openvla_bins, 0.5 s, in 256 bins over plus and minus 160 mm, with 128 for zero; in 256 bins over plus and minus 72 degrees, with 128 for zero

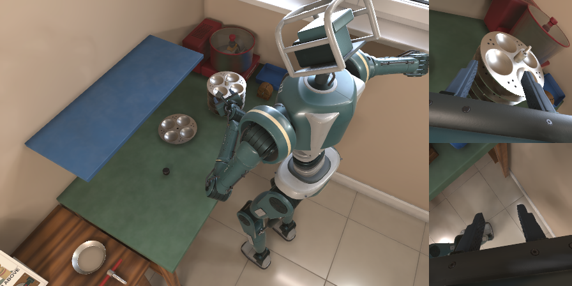R 502 -273 1624, -23 34 91, 80 -47 37, 51. L 40 -214 1462, -23 -51 83, 88 -48 -5, 69. Base. Camera 1242, 0 -60 -80

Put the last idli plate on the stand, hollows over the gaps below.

130 128 126 128 128 128 118 48 203 112 151 165 85 254 128 128 128
